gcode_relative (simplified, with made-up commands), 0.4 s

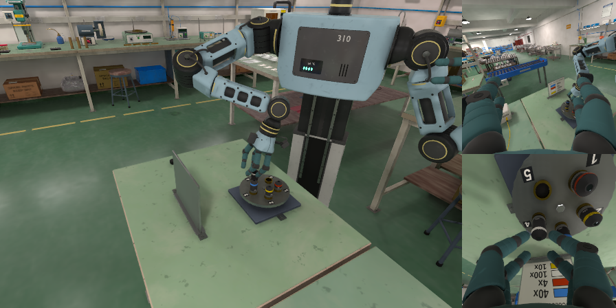R 298 -142 105, 25 -24 -94, 70 71 1, 28, tips 18 -21 131, 19 22 131, -19 21 131, -19 -22 131. L 309 291 476, 49 -87 -7, -87 -47 -16, 112, tips 19 66 131, 19 -66 131, -19 -66 131, -19 66 131. Base. Camera 975 134 596, -76 -40 -51, -47 88 2

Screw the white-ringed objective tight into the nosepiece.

T1 G91 G1 X2.0 Y8.0 Z-2.2 A-0.1 B-0.2 C31.0 S27.6
